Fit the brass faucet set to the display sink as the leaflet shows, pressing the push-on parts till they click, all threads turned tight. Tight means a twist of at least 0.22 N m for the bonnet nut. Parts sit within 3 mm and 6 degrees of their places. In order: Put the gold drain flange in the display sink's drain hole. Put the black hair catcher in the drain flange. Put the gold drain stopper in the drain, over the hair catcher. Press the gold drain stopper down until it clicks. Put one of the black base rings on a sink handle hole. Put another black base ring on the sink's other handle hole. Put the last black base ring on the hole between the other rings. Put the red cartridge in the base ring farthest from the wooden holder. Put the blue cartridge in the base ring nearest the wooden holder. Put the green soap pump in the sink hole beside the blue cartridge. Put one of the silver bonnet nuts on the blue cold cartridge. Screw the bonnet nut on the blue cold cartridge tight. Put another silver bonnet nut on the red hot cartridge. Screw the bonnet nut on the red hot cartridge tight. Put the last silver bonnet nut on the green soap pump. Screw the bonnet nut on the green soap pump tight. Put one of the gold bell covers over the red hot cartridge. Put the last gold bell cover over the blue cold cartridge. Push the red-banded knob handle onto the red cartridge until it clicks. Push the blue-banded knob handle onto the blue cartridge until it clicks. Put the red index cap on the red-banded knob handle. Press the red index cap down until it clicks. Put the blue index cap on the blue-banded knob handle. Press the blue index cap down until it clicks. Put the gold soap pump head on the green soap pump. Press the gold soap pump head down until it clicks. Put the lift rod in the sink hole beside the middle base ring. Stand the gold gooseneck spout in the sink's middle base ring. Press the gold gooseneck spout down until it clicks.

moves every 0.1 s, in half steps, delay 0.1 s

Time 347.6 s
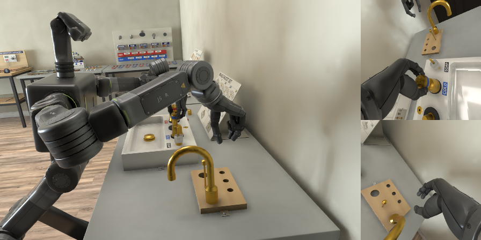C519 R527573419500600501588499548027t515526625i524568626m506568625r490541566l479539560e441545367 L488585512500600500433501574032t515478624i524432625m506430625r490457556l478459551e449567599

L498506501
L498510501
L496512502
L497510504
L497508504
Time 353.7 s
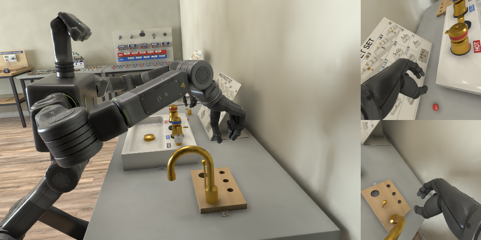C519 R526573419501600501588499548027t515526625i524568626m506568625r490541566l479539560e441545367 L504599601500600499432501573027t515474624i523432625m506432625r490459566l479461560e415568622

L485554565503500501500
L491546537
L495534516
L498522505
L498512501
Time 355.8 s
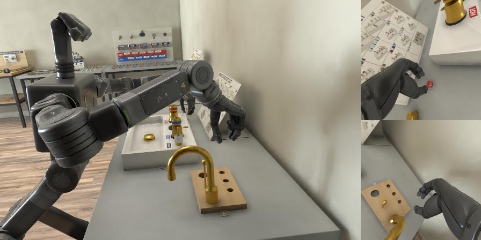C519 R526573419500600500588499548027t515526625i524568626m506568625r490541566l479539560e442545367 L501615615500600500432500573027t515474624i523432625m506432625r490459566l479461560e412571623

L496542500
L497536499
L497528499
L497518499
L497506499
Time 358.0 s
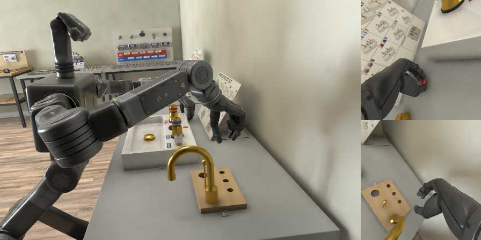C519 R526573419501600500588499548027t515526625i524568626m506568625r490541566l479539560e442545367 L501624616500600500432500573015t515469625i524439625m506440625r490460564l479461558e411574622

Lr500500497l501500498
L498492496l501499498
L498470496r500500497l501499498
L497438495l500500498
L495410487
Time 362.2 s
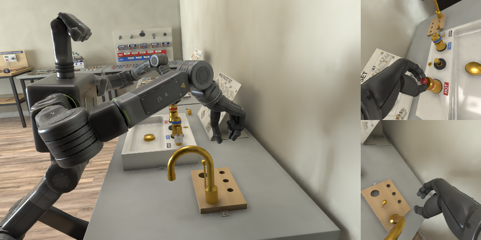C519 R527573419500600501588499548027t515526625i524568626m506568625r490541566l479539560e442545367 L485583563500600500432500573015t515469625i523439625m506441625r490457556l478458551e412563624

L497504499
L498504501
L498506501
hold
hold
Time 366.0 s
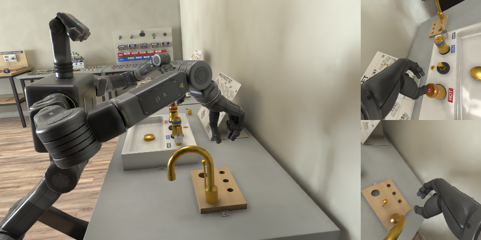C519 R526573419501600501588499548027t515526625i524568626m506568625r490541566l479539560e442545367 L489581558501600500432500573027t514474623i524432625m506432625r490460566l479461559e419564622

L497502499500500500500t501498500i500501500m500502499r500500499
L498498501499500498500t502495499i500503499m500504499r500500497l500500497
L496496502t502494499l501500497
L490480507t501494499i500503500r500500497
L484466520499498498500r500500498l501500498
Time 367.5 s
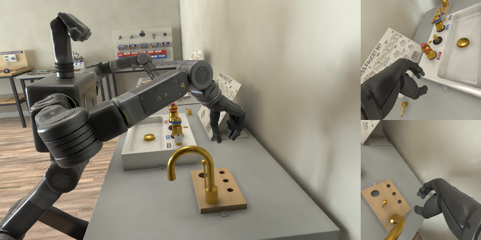C519 R526573419501600501588499548027t515526625i524568626m506568625r490541566l479539560e442545367 L464584600501600500423500563027t515474624i524432625m506432625r490460566l479461559e373547627

L443524592500490500500
L442524593501492502500
L443522595501492502500
L444524594500492500500
L444524594500490500500
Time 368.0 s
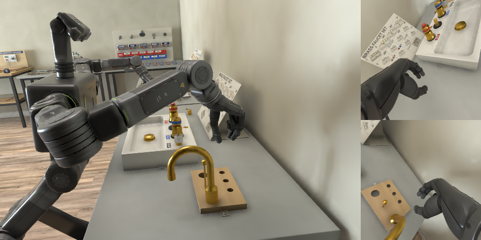C519 R526573419501600501588499548027t515526625i524568626m506568625r490541566l479539560e442545367 L449590625501600500418501557027t515474624i524432625m506432625r490460566l479461559e357541622

L443524595501490502500
L443524592501492502500
L445526591501492502500
L445530591501490502500
L446536589503490501500
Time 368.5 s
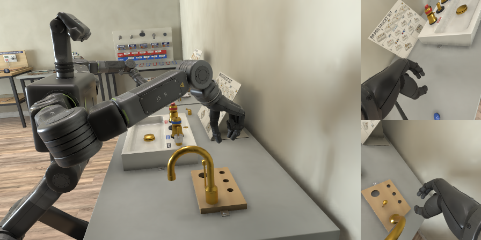C519 R526572420501600500588499548027t515526625i524568626m506568625r490541566l479539560e442545367 L434597650500600499413501550027t515474624i524432625m506432625r490460566l479461559e353541620

L451546581503492501500
L459552570500492500500
L470550550500494500500
L482542530501496502500
L492530511
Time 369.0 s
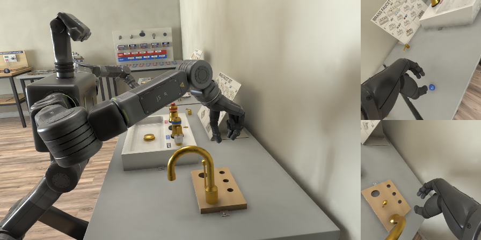C519 R526572420501600500588499548027t515526625i524568626m506568625r490541566l479539560e442545367 L423610668501600499410501544027t515474624i524432625m506432625r490460566l479461559e357546623

L497520504501498502500
L502512499502498499500
L501506497
L499502498
hold
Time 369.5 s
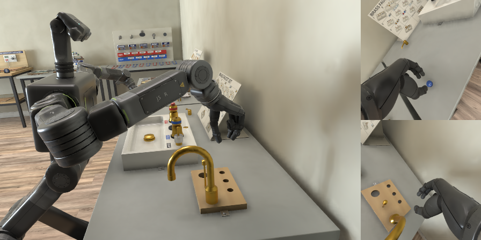C519 R526572420501600500588499548027t515526625i524568626m506568625r490541566l479539560e442545367 L422614669500600500409500542027t515474624i524432625m506432625r490460566l479461559e358547623

hold
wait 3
L504496495
hold
hold
hold
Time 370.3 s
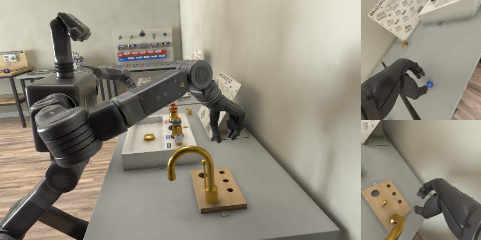C519 R526572420501600500588499548027t515526625i524568626m506568625r490541566l479539560e442545367 L423614669500600500409500542027t515474624i524432625m506432625r490460566l479461559e358547623

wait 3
L499516498
L499532498
L499540498
L502536499
L501528497
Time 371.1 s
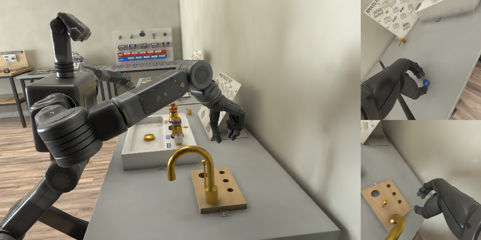C519 R526573420501600500588499548027t515526625i524568626m506568625r490541566l479539560e442545367 L422621669500600500409500542027t515474624i524432625m506432625r490460566l479461559e359548624

L501518497
L499508498
hold
Lt500500501
hold
Lt501501501
hold
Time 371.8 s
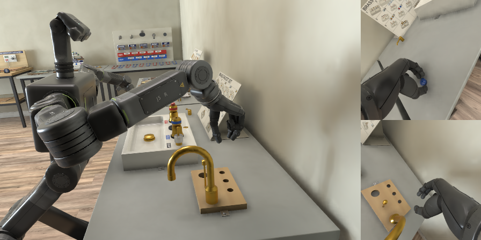C519 R526573419501600500588499548027t515526625i524568626m506568625r490541566l479539560e442545367 L422624669500600500409500542027t515474624i524432625m506432625r490460566l479461559e361549624

L502502499499500503500
Lt500495500i500504500m500504500
hold
Lt500494500m500504500
Lt500494499i500504500m500505500
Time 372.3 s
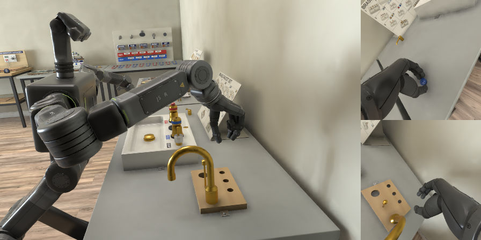C519 R526573419501600500588499548027t515526625i524568626m506568625r490541566l479539560e442545367 L422624669499600500409499542022t515472625i524435625m506435625r490460566l479461559e361549624

Lt500494499
Lt500494499i500504500m500505500
Lt500499500i500504500m500499500
Li500504500m500499500
Lt500495499i499500500m500502499
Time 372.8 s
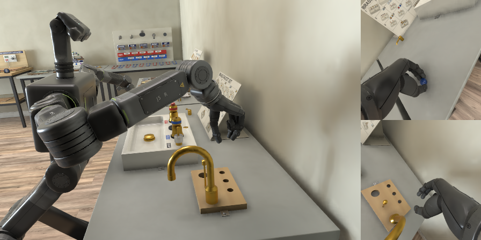C519 R526573419501600500588499548027t515526625i524568626m506568625r490541566l479539560e442545367 L422624669499600500409499542017t515471625i524439625m506438625r490460566l479461559e361549624

Lt501490497i499502499m500505498r500500497l500500498
Lt501489497
Li500504499r500500497l501500497
L501490497m499505499r500500497
L503468494500502500500r500500497l501499498
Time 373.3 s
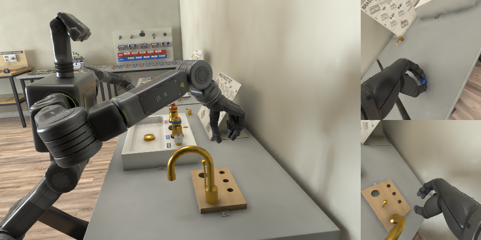C519 R526573419501600500588499548027t515526625i524568626m506568625r490541566l479539560e442545367 L422624669499600500409499542015t515469624i524439625m507439625r491460563l479460557e361549624

L508444477500504500500r500500497l500500498
L520428453500506500500
L531428426500508500500r500500497l500500498
L538440411500510500500
L542454402500510500500
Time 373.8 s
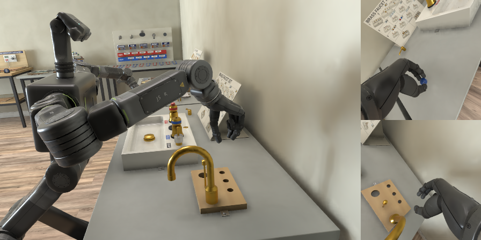C519 R526572420501600500588499548027t515526625i524568626m506568625r490541566l479539560e442545367 L427610658499600500412499547015t515469624i524439626m506439626r491460559l479460554e355545622

L545464398499510498500r499499498l500499498
L546470395499510498500
L546472393500510500500
L545474394500508500500
L546474395497510499500t500491498r500498499l500499499
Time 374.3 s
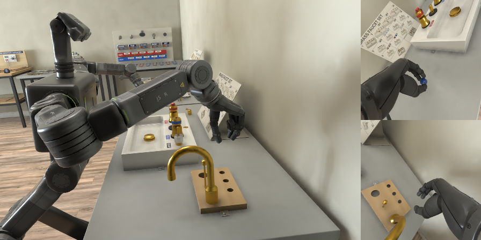C519 R526573420501600500588499548027t515526625i524568626m506568625r490541566l479539560e442545367 L439601631499600501416499555015t515469624i524439626m506439626r490459557l478459552e350540619

L544474396497510499500
L546474395499510498500
L546474393500510500500
L546474393500510500500
L546474395497508499500
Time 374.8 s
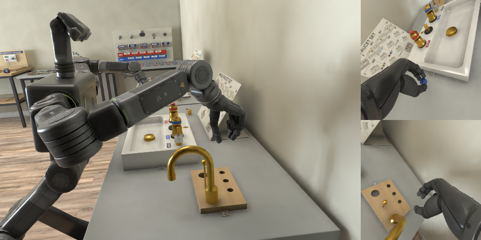C519 R526573419501600500588499548027t515526625i524568626m506568625r490541566l479539560e442545367 L450595603499600501421499562015t515469624i524439626m506439626r490458556l478458551e356539621

L544474396497508499500
L544474396500510500500
L546474395500510500500
L547474395499510498500
L546474395499510498500
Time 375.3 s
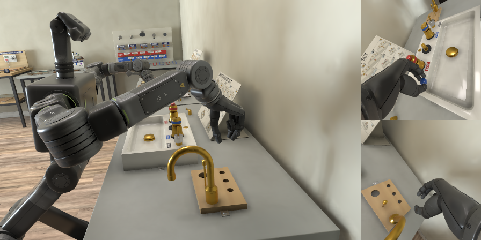C519 R526573419501600500588499548027t515526625i524568626m506568625r490541566l479539560e442545367 L462588576499600500427499568015t515469624i524439626m506439626r490458556l478458551e374547627

L543474395500508500500i499505498r500499500
L545472394498508501500
L546474395497510499500e645544464
L545474394499510498500e643526449
L541474396500510500500e632512442
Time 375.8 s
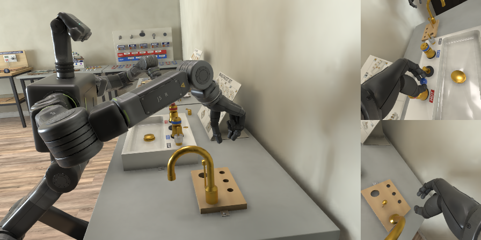C519 R527573419500600500588499548027t515526625i524568626m506568625r490541566l479539560e442545367 L474582549500600500433500574015t515469625i524439625m506439626r490457556l478458551e411564624

L542474393500510500500
L541478396499510498500
L541482396499510498500
L534490408499508498500
L526498431499506498500
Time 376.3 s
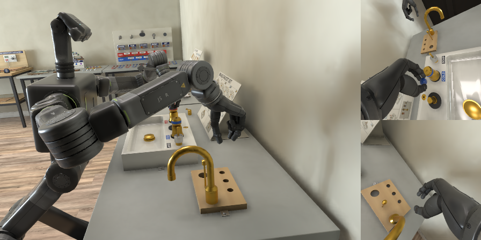C519 R527573419500600500588499548027t515526625i524568626m506568625r490541566l479539560e442545367 L485577521499600500440500580015t515469625i524439625m506439626r490457556l478458551e442565606

L518504454499504498500
L511510474
L503510489499502498500
L501510497
L500506500
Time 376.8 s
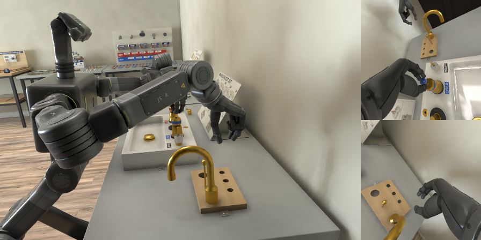C519 R526573419500600501588499548027t515526625i524568626m506568625r490541566l479539560e441545367 L489579511500600500442500582015t515469625i524439625m506439626r490457556l478458551e451566597

hold
hold
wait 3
L494498506
hold
L496498505
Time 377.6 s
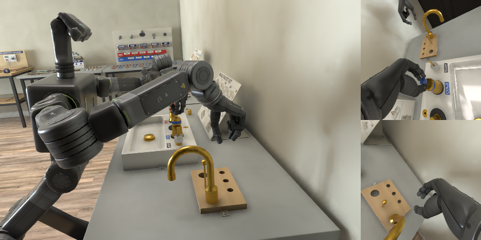C519 R527573419500600501588499548027t515526625i524568626m506568625r490541566l479539560e441545367 L489580511500600500442500582015t515469625i524439625m506439626r490457556l478458551e450567597

hold
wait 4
L496500502
L496502502
L499506503501500502500
L499508503
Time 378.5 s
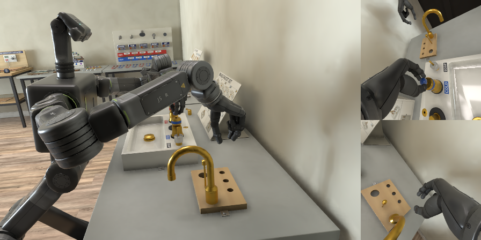C519 R527573419500600501588499548027t515526625i524568626m506568625r490541566l479539560e441545367 L489580512500600500442500582015t515469625i524439625m506439626r490457556l478458551e450567597

L498508501
L496506502
L496504502
L498504501
L498504501
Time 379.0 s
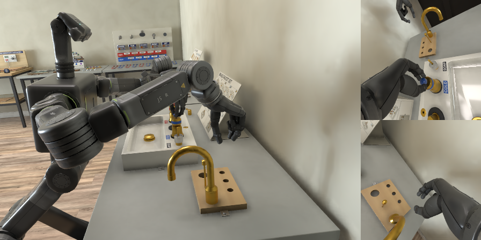C519 R527573419500600501588499548027t515526625i524568626m506568625r490541566l479539560e441545367 L489582512500600500442500582015t515469625i524439625m506439626r490457556l478458551e450568597

L498504501
L496506502
L496506502
L498504501
hold
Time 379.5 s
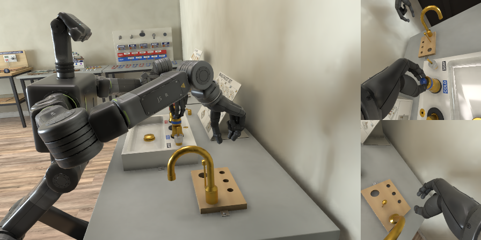C519 R526573419501600501588499548027t515526625i524568626m506568625r490541566l479539560e441545367 L489584512500600500442500582015t515469625i524440625m506439625r490457556l478458551e449569598

hold
L496500502t501496499i499502500m500502499
L496498502t500499500i500499500m500500501
Lt500501500m500499500
Lt500502500i500498500m500498500
Lt500502500i500498500m500498500
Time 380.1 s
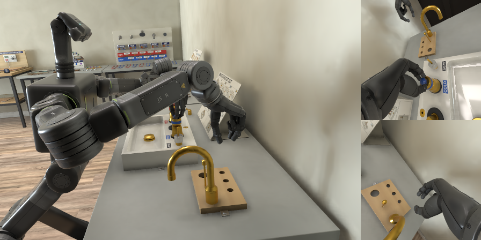C519 R527573419500600501588499548027t515526625i524568626m506568625r490541566l479539560e442545367 L489584512500600500442500582017t514471625i524438625m506438626r490457556l478458551e449569598

Lt500503500i500497500m500497500
Lt500504500i500496500m500495500r500502503l501502502
Lt501502499i500496500m500494499r500503504l500501503
Lm500497499r500502506l501502506
Lt501500500l500500504
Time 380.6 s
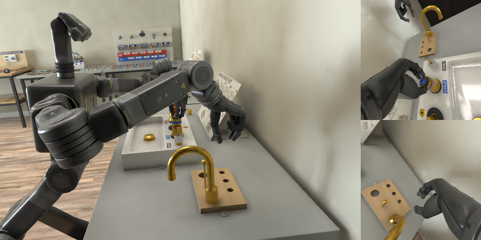C519 R527573419500600501588499548027t515526625i524568626m506568625r490541566l479539560e442545367 L488584512499600500442500582027t515474624i524433625m506432625r490459559l478459553e449569598

Lr500500503l500501502
L499494503r500500502l500500502
L498482501r500500502
L501470497r500500502
L509476488r500500502l500500501
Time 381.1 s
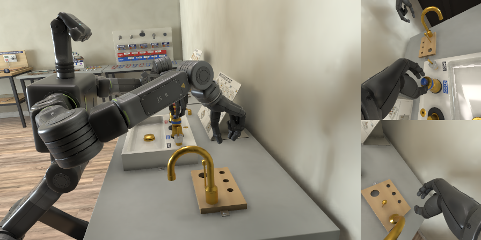C519 R527573419500600501588499548027t515526625i524568626m506568625r490541566l479539560e441545367 L489582512500600500442500582027t515475625i524433625m506432625r490460564l478460558e450568597

L517488481r500500502l500500501
L516496484499500498500
L512496489
L505498493l501501501
L503498496
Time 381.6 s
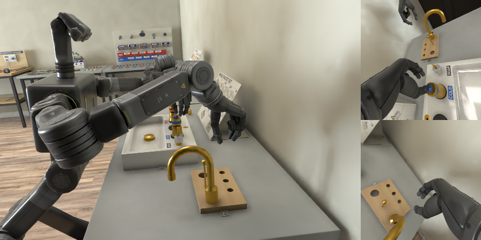C519 R527573419500600501588499548027t515526625i524568626m506568625r490541566l479539560e442545367 L493580508500600500442500582027t515475625i524433625m506432625r490460566l478460559e453566593

L500502500
L498508501
L496512502
L497510504
L499514503
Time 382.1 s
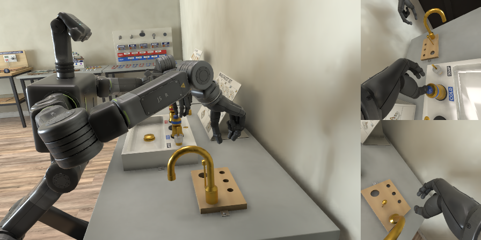C519 R526573419501600501588499548027t515526625i524568626m506568625r490541566l479539560e441545367 L493581507500600500442501582027t515474624i524433625m506432625r490460566l479461560e453567593

L499518503
L498524501
L499528503t499500500
L499532503498500501500
L499534503
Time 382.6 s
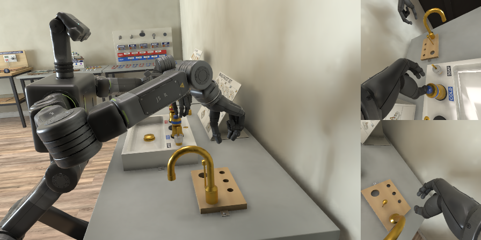C519 R526573419501600501588499548027t515526625i524568626m506568625r490541566l479539560e442545367 L493581507501600500442500582027t515474624i524433625m506432625r490460566l479461560e454567592

Lt500500501
hold
Lt501501502
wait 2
L499518503t501502501m501499500
L496502502500500500500t501497500i500502500m500501500r500500499l500500499
L496500502t501501500i500499500m500500501r499500500l500499500
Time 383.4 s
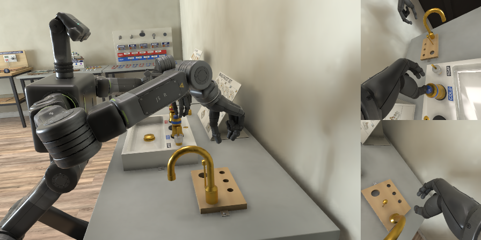C519 R526573419501600501588499548027t515526625i524568626m506568625r490541566l479539560e442545367 L492581507500600500442500582026t514473624i524433625m506432625r490460566l479461560e454567592

L497496504i500499500r499500500l500499500
L497480511497498499500t501501500i500499500r500500501l500500501
L497466524497496499500t501502500i500499500
L503468555499492498500t500501500e476480536
L507480587499488498500
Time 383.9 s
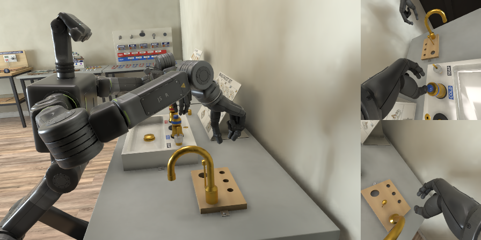C519 R527573419500600501588499548027t515526625i524568626m506568625r490541566l479539560e442545367 L493578509500600500441500581027t515474624i524432625m506432626r490460567l479461560e453566594

L508492607500484500500r500500499
L508504612500486500500
L509510613500486500500
L510512611500484500500
L510512611500484500500
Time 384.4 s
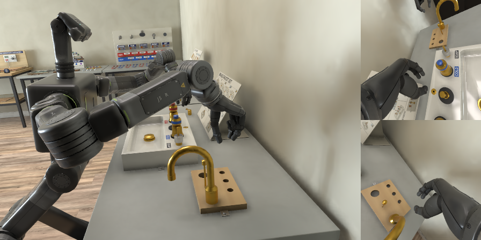C519 R526573419501600501588499548027t515526625i524568626m506568625r490541566l479539560e441545367 L495576535500600499432501573028t515475624i524431625m506432626r490460566l479461560e439565609

L508514612500484500500
L507514610500486500500
L510514611500484500500
L509512609500484500500e446490527
L509514609503486501500
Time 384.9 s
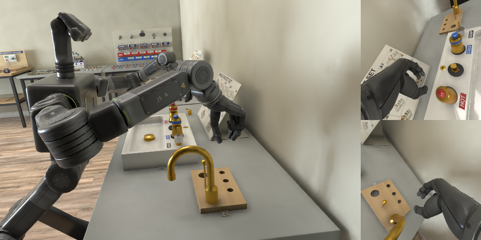C519 R526573419501600501588499548027t515526625i524568626m506568625r490541566l479539560e441545367 L498580564500600499422501563028t515475624i524431625m506432626r490460566l479461560e423566619

L508512612502486499500
L509514609500484500500
L509514609500484500500
L508512607500486500500
L509512609502484499500
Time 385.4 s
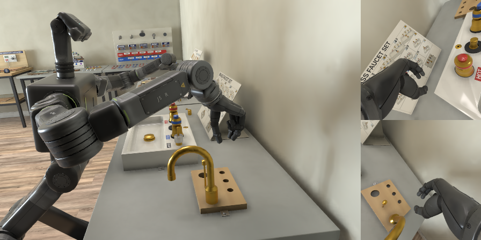C519 R526573419501600501588499548027t515526625i524568626m506568625r490541566l479539560e442545367 L501584593500600499414501551028t515475624i524431625m506432626r490460566l479461560e412564624

L508512607502484499500
L510516611502484499500
L509520609500486500500
L509530604500484500500e508498498
L508540598502484499500
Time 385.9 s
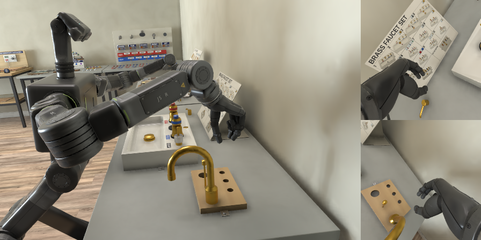C519 R526573419501600500588499548027t515526625i524568626m506568625r490541566l479539560e442545367 L504589621500600499408501539028t515475624i524431625m506432626r490460566l479461560e411565624

L507556583502486499500
L504566566502486499500
L502562542502488499500
L501548522502492499500
L499532507502496499500
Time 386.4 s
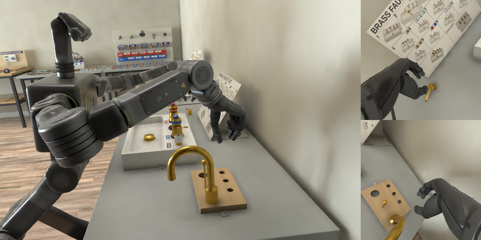C519 R527573420500600500588499548027t515526625i524568626m506568625r490541566l479539560e442545367 L506603642501600499404501527028t515475624i524431625m506432626r490460566l479461560e413567623

L498520501
L499510498500498500500
L499506498500498500500
hold
hold
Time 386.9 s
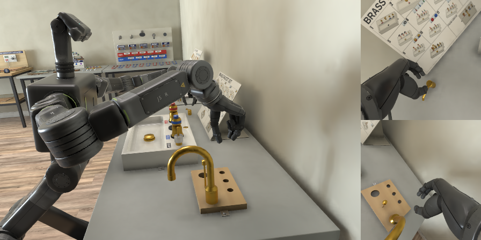C519 R526573420501600500588499548027t515526625i524568626m506568625r490541566l479539560e442545367 L507609643501600499403501525028t515475624i524431625m506432626r490460566l479461560e413569623

hold
hold
hold
L500496496
L499496494
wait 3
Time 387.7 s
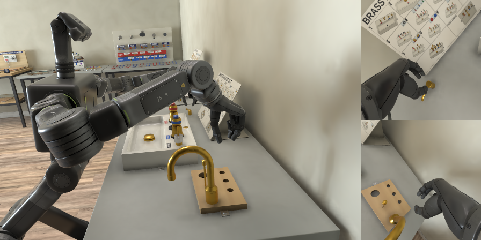C519 R526573420500600500588499548027t515526625i524568626m506568625r490541566l479539560e442545367 L507609642501600500403501525028t515475624i524431625m506432626r490460566l479461560e412569623

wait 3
L497510499500510500500
L497522499500522500500
L496528497500524500500
L496524497500520500500
L496532497500512500500
